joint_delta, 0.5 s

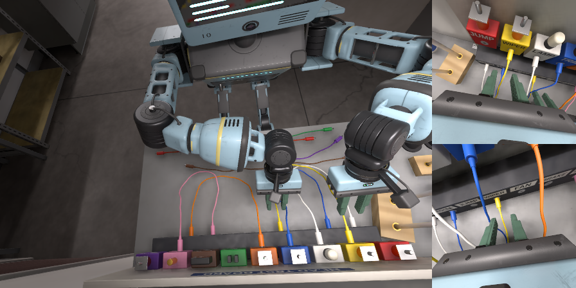R joints 143 5 -99 85 -102 80 -94, 601 41 87, 51 -1 -86, -5 -100 -1, 30. L joints 150 37 -93 93 -95 85 -122, 631 192 192, 49 3 -87, 3 -100 -1, 30. Torso joints 275. Base. Camera 676 -50 734, -41 -10 -91, 5 99 -14

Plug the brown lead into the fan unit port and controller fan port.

R572513526515572641663500 L536521490598498609740500 B500500500
